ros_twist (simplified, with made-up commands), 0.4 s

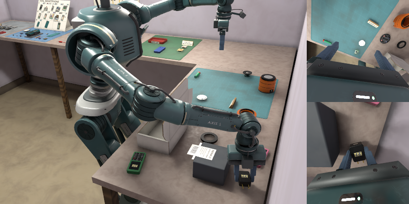R 592 -342 43, 6 0 -100, 99 10 6, 38. L 482 296 288, 0 0 -100, 0 -100 0, 110. Base. Camera 495 -1078 738, -23 84 -49, 97 24 -5

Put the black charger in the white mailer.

right_twist: {linear: {x: -0.059, y: 0.014, z: 0.160}, angular: {x: 0.00, y: 0.00, z: 0.00}}
right_gripper: {position: 0.026}
left_twist: {linear: {x: 0.000, y: 0.000, z: 0.000}, angular: {x: 0.00, y: 0.00, z: 0.00}}
left_gripper: {position: 0.110}
cmd_vel: {linear: {x: 0.000, y: 0.000}, angular: {z: 0.000}}
